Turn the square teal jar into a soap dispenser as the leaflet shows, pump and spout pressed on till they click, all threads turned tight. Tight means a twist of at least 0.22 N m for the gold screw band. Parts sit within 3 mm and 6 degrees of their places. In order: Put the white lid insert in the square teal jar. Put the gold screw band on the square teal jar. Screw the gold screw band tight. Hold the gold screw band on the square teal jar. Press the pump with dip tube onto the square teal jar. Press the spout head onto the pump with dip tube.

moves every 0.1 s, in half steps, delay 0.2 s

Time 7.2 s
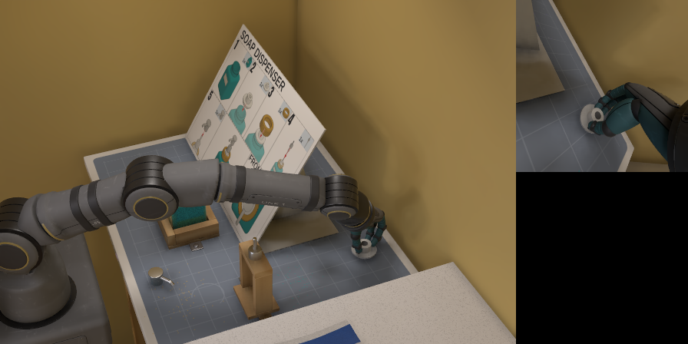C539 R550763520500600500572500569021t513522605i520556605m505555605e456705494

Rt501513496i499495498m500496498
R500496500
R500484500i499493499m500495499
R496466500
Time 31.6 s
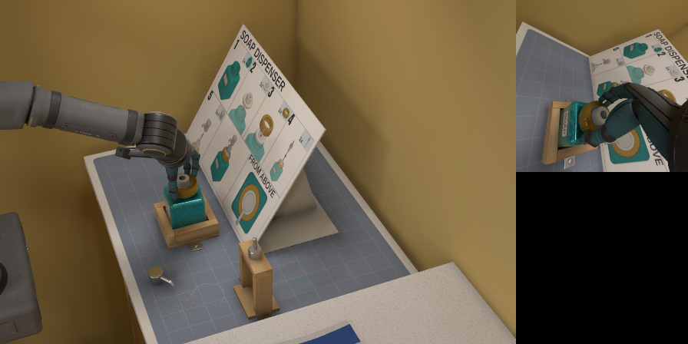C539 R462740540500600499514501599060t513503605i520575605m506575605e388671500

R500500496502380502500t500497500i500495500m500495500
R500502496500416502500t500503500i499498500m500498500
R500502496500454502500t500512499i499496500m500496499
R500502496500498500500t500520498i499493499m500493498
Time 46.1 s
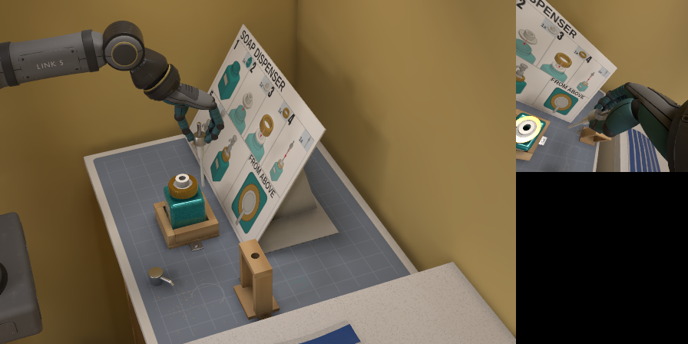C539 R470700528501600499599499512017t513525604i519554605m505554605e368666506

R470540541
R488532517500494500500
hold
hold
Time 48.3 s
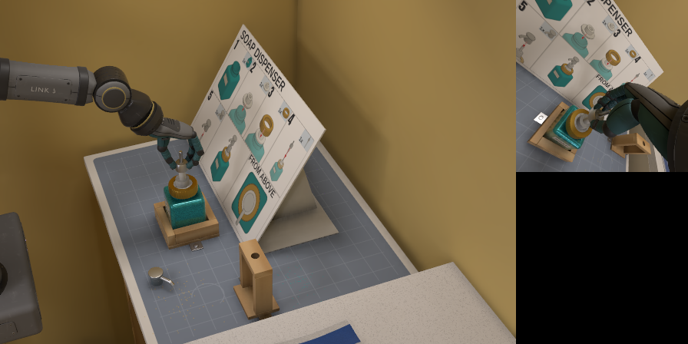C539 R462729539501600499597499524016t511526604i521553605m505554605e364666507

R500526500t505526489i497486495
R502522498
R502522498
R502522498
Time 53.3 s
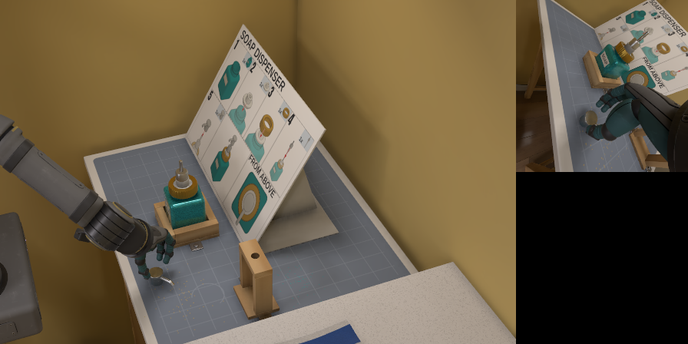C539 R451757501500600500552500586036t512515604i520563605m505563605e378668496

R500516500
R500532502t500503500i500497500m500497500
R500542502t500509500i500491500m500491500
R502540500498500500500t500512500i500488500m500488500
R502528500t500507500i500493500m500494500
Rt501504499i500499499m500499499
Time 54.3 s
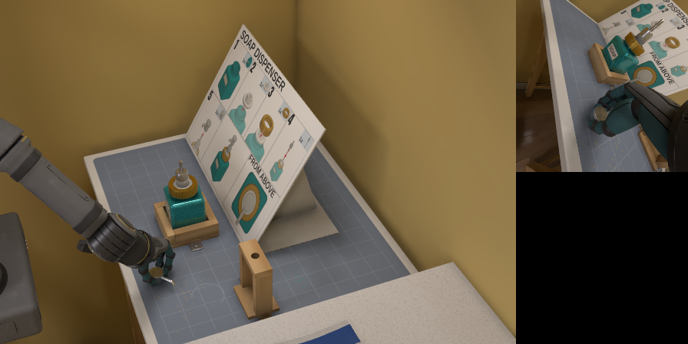C539 R451764501500600500552500585016t513526603i520555605m505554604e381669495

Rt501513496
Rt501514496m500492498
R500498500
R500484500
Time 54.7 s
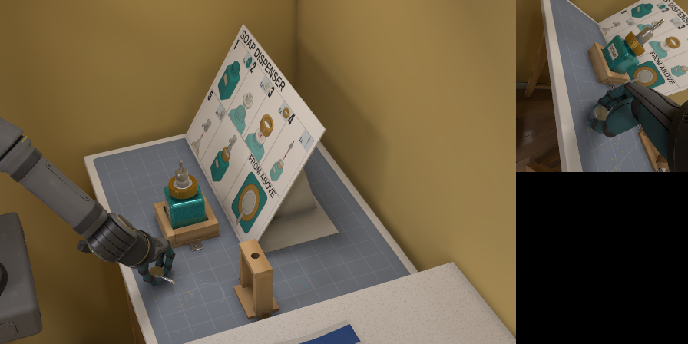C539 R451764501500600500552500586015t513526603i520554605m505553604e381669495

R502466502500504500500
R505438513500522500500
R510418527500546500500
R512412539500568500500
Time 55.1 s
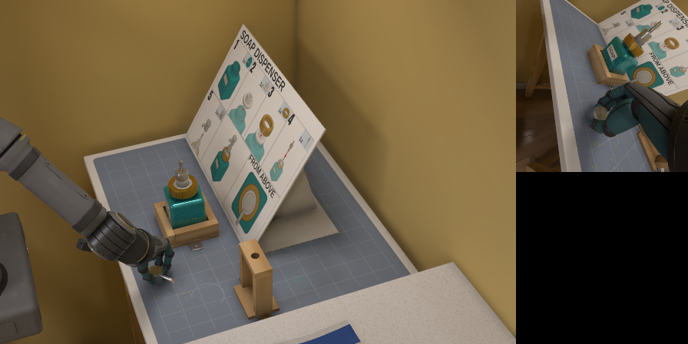C539 R451761501500600500553500585015t513526604i520553605m506553605e378668496

R513418549500584500500
R515426556502594500500
R517430558502600500500
R518432560502602498500e430504556
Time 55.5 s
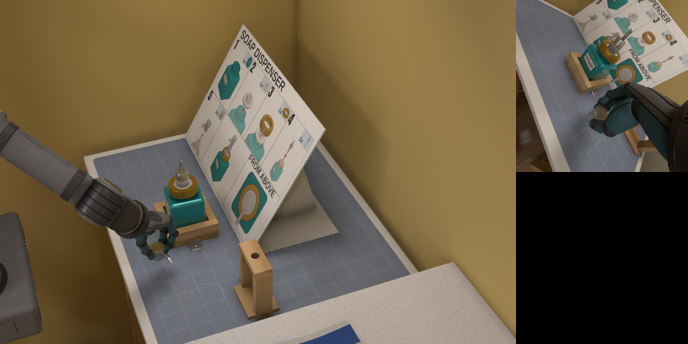C539 R453749507499600499578501562015t513526604i520553605m506553605e365665503

R520432560500602496500e447510569
R520432560500604496500
R520432560500604496500
R520434560500606498500
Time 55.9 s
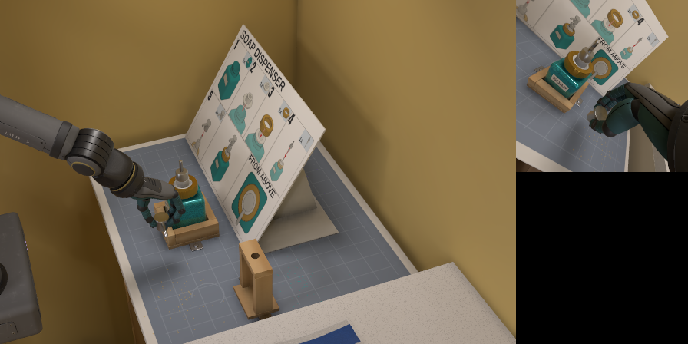C539 R455738516499600500599501515015t513526604i520553605m506553605e355666512

R520436560500606498500e519528596
R520436560500606498500e537536602
R518438560498604498500
R518442560500604498500
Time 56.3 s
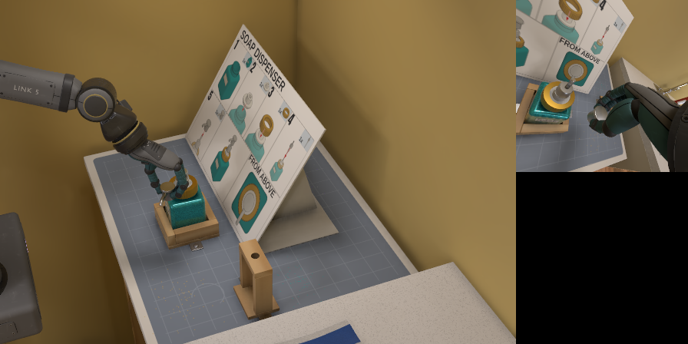C539 R458728525499600500592501462015t513526604i520553605m506553605e356670527

R518448560500600500500
R517468556500594500500
R514490547500582502500
R511514533500558502500
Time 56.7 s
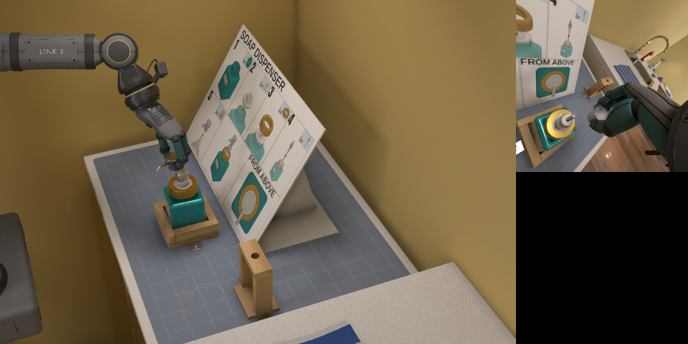C539 R461718534501600500559500419015t513526604i520553605m506553605e367679542

R506528519
R503524506
hold
R500506498
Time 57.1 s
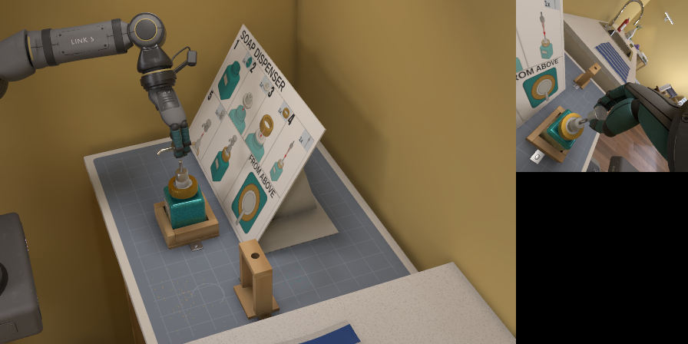C539 R462720539500600500532500405015t513526604i520553605m506553605e375686548

hold
hold
hold
hold
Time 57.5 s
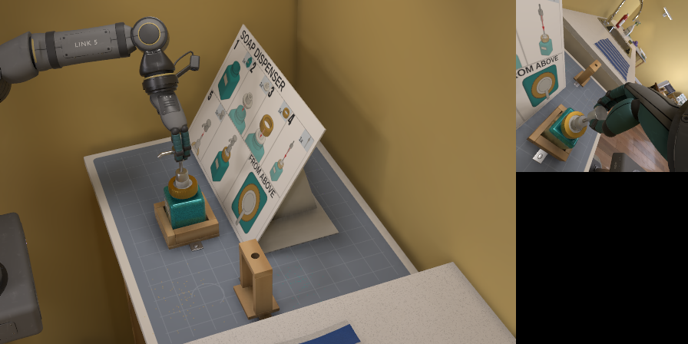C539 R462721540500600500531500405015t513526604i520553605m506553605e375686548

R502502500496502500500
R502504500494502499500
R502508500
R502510500
R502512500498500500500
R502512500
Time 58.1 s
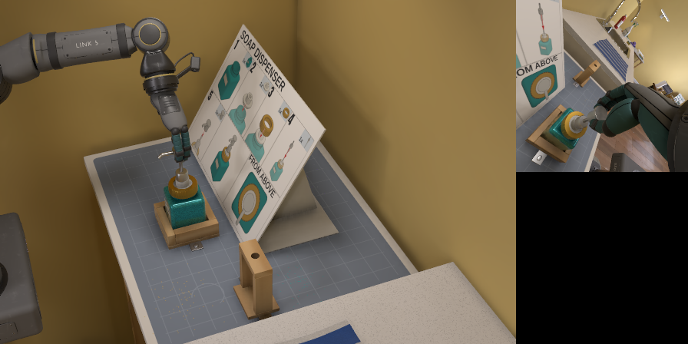C539 R462722540500600497530497405015t513526604i520553605m506553605e375687549

R500510498
hold
hold
hold
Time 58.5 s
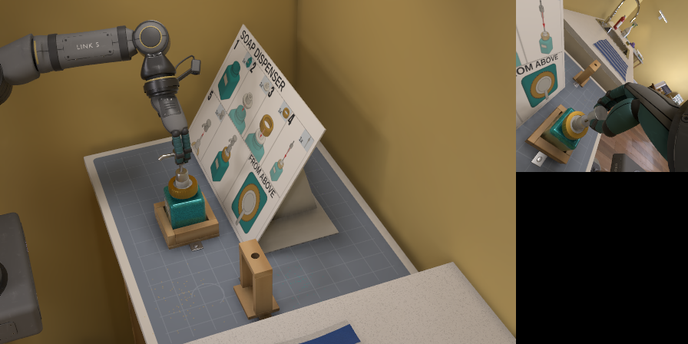C539 R462723540500600497530497405015t512526604i520553605m506553605e375687550

hold
R502506500t503524490i498488495m499489495
R502510500t504529486i497485494m499486493
R502514500t504530486i497484494m499485493
R502518498
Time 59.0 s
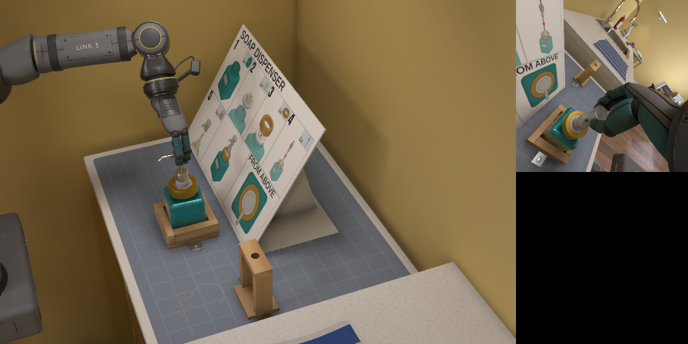C539 R462723540501600497531497405014t512527603i520553605m505553604e375688550

R502520498i498483494
R502522498
R502522500
R502520500
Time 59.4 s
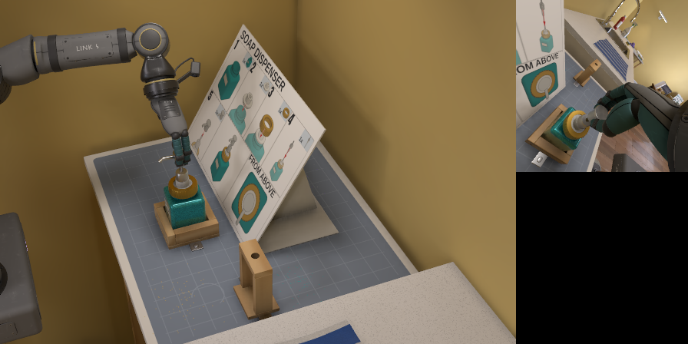C539 R462724540501600496530496405013t512527603i521553605m506553604e375688550

hold
Rt507530486i495485494
hold
hold
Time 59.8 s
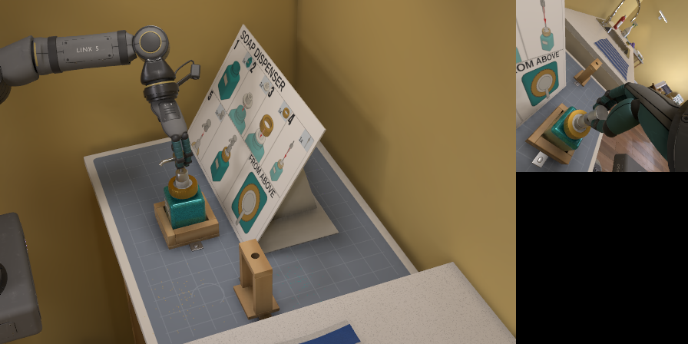C539 R462725540501600496531496405013t510527603i522552605m506553604e375688550

hold
R502508500t508528487m499486494
R502502500t508526488i498486495m499487495
R502496500t507525489m499488495
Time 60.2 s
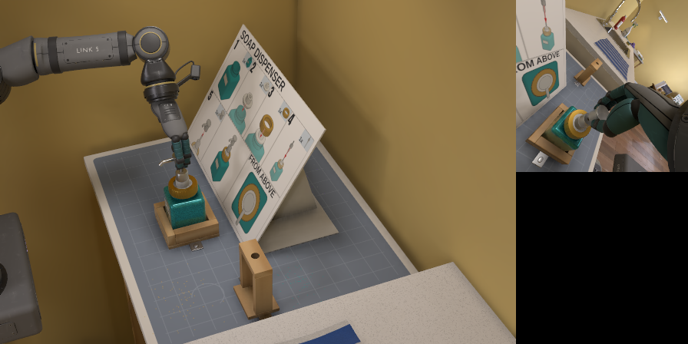C539 R462726540501600496531496405013t510527603i519553605m506553604e375688550

R502492498t507524490i498487495
Rt506523491m499488495
Rt505522491m499489496
Rm499490496
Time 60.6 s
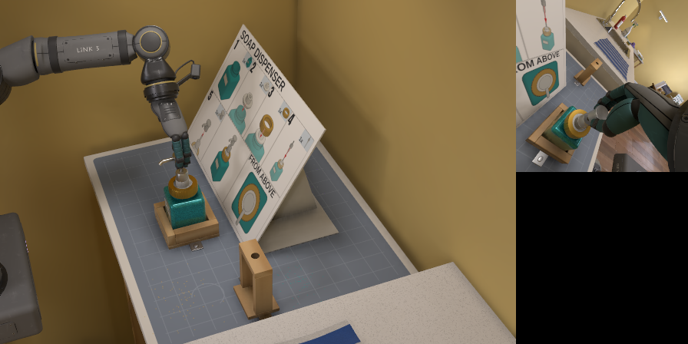C539 R462725540500600497531497405014t513527603i520553605m506553605e375688550

Rt504522491
hold
hold
R502502498502496504500
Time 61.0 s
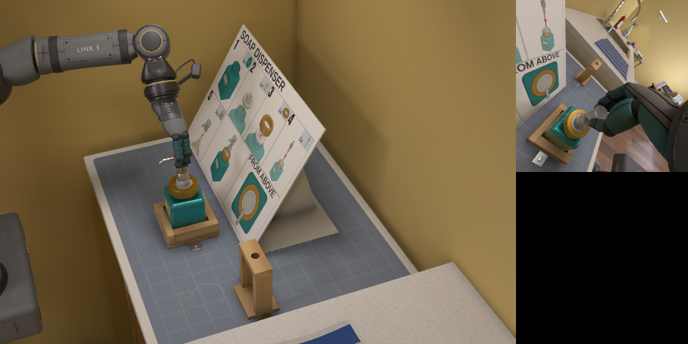C539 R462725540500600497531497405014t514527604i520554605m505552605e375688550

R502506498503490508500t503521492i499487495m500492497
R504508498507486511500
R504506496507486513500
R504506498505488509500
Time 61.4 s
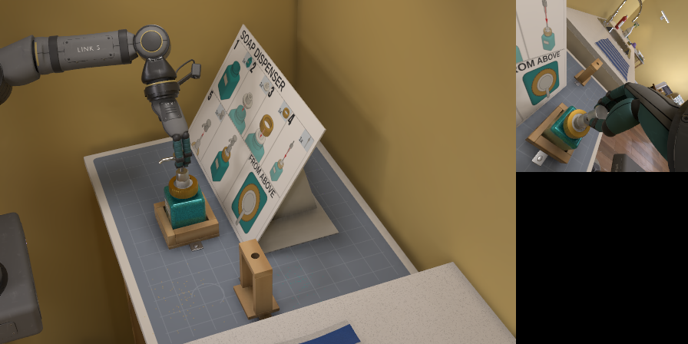C539 R462725540498600497533498406014t514527604i520553605m505552605e375687549

hold
hold
hold
hold
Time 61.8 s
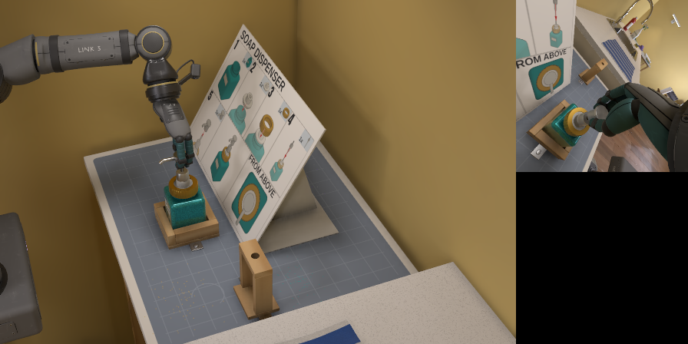C539 R462725540494600500538502408014t514526604i521553605m505551604e376686548

Rt501511497i498494499m500496499
Rt501500500i500499500m500499500
Rt500499500i500501500m500501500
Rt500499500i500501500m500502500
Rt500499500i500502500m500502500
Rt500498500i500503500m500502500
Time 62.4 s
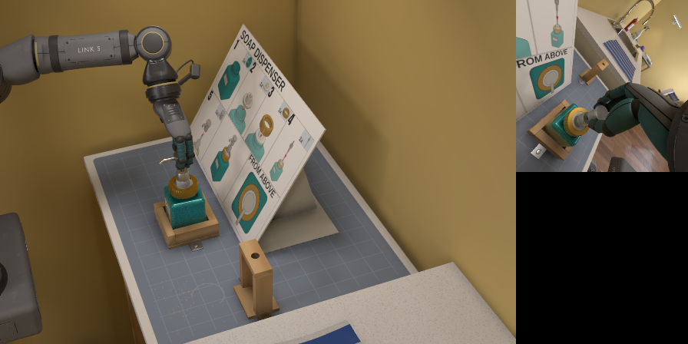C539 R462726540494600500539502408017t514524604i521554605m505553605e376686548

Rm500502500
Ri500501500
hold
Rm500501500
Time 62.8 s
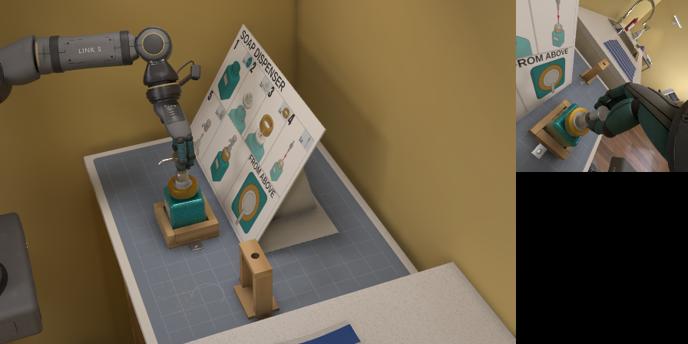C539 R462726540494600500539502408022t514522604i521557605m505556605e376686548

Rt499499500i499500500
Rm501501500
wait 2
R500486498t500494500i500506500m500506500
R500472498t500489500i500511500m500511500
R496446496
R493426493
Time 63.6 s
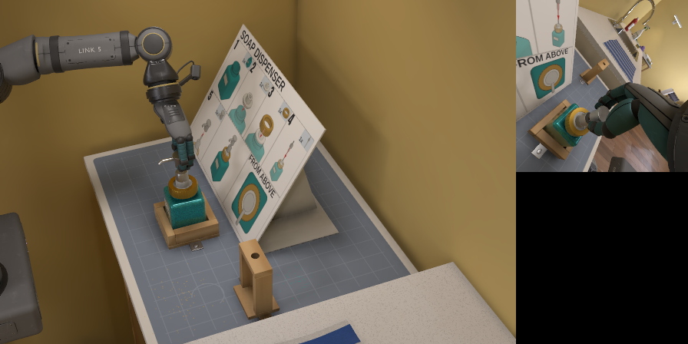C539 R462725540494600500539502408029t513519604i520560605m506560605e376686548

R475416488
R459414482e475466472
R442422478
R434430476
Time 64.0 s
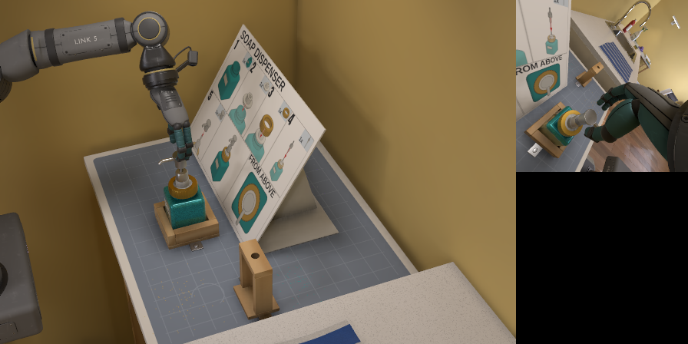C539 R460715539494600500539502408045t513511604i520568605m506568605e375683545

R440446476
R454460482
R471476487
R485486493500502502500
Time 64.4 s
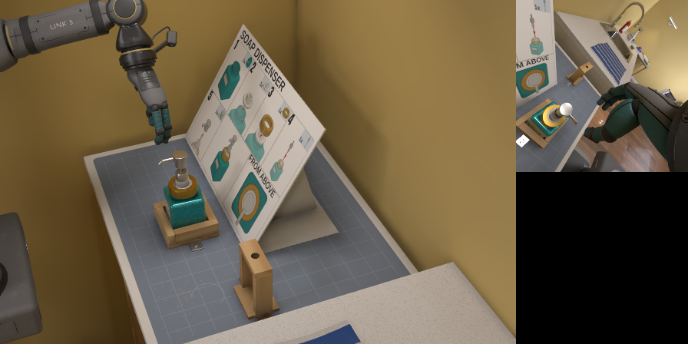C539 R451704536494600500539502408045t513511604i520568605m506568605e367678541

R494494495
hold
hold
hold
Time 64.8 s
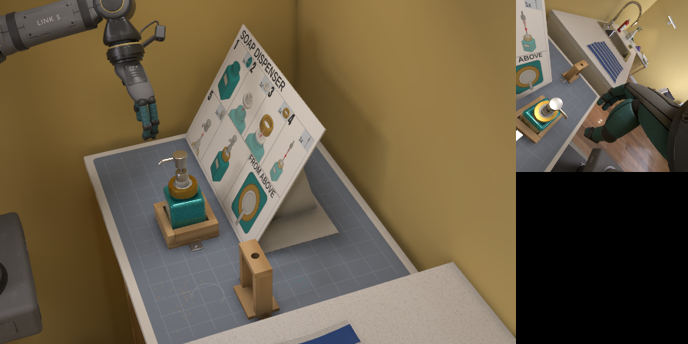C539 R448702535494600500539502408045t513511604i520568605m506568605e366677540

hold
hold
hold
hold
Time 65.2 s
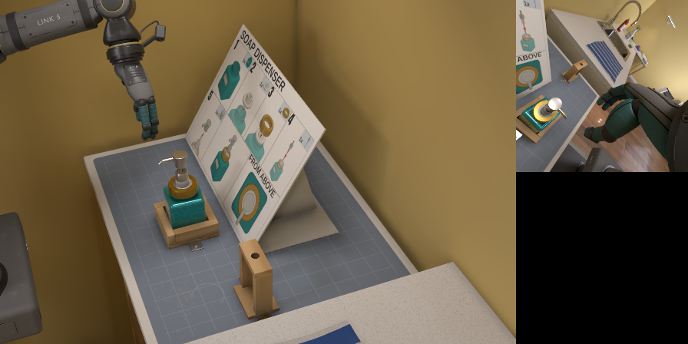C539 R448702534494600500538502408045t513511604i520568605m506568605e366677540

hold
hold
hold
hold
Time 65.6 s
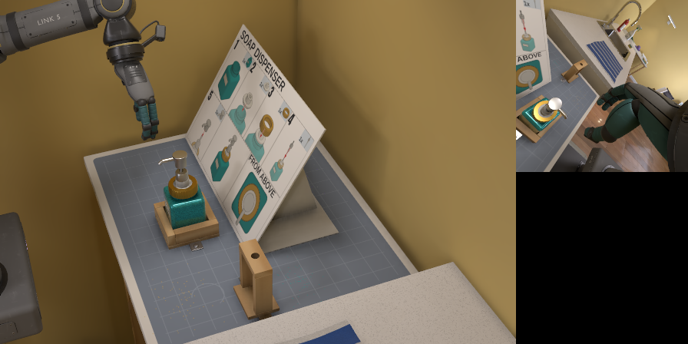C539 R448702534494600500538502408045t513511604i520568605m506568605e366677540

done
